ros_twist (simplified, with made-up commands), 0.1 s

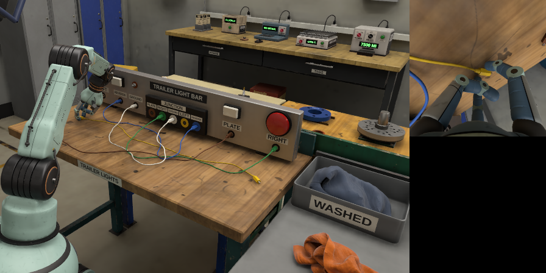R 448 381 871, -18 39 -90, -38 82 43, 34, tips 0 28 102, 20 12 147, -20 11 147. Base. Camera -487 -884 1485, 76 50 -42, 57 -82 4

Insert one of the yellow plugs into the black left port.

twist: {linear: {x: 0.000, y: 0.000, z: 0.000}, angular: {x: 0.00, y: 0.00, z: 0.00}}
gripper: {position: 0.031}
thumb: {thumb_x: 0.000, thumb_y: -0.019, thumb_z: 0.068}
index: {index_x: -0.039, index_y: -0.025, index_z: 0.000}
middle: {middle_x: 0.045, middle_y: -0.027, middle_z: 0.003}
cmd_vel: {linear: {x: 0.000, y: 0.000}, angular: {z: 0.00}}
